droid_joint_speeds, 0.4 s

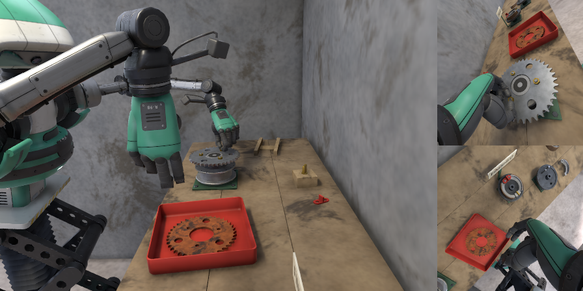R joints 115 74 -80 104 -77 110 -56, 449 -311 1059, 0 65 -76, -1 -76 -65, 39, tips 16 19 124, 24 74 125, 6 73 125, -10 40 66, -22 39 60. L joints 103 48 -96 85 118 -58 -45, 571 142 910, 0 0 -100, -28 96 0, 2, tips 18 -33 106, 18 -58 107, 6 -43 73, -10 -40 65, -21 -39 59. Torso joints 202. Base. Camera 496 -802 1249, 6 95 -32, 99 -9 -7

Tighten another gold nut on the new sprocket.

[0.00, 0.00, 0.00, 0.00, 0.00, 0.00, 0.00, 0.59, 0.000, 0.000, 0.000, 0.000, 0.000, 0.000, 0.000, 0.000, 0.000, 0.000, 0.000, 0.000, 0.000, 0.000, 0.000, -0.14, -0.29, 0.18, -0.50, 0.24, -0.59, -0.92, 1.00, 0.000, -0.007, -0.001, 0.002, 0.009, -0.004, 0.000, 0.000, -0.005, 0.000, -0.003, -0.006, 0.000, -0.001, -0.007, 0.001, 0.000, 0.000, 0.000]
